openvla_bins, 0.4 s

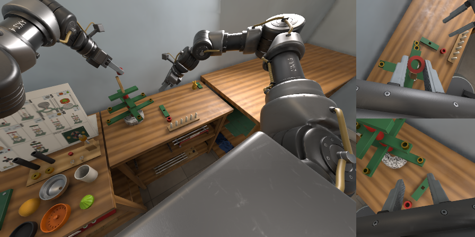R -85 -176 653, -63 39 67, 21 -75 63, 43. L -272 -222 543, 39 25 89, 70 55 -46, 29. Camera 591, 0 -65 -76

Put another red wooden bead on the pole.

128 128 128 128 128 128 100 120 140 125 128 128 128 42
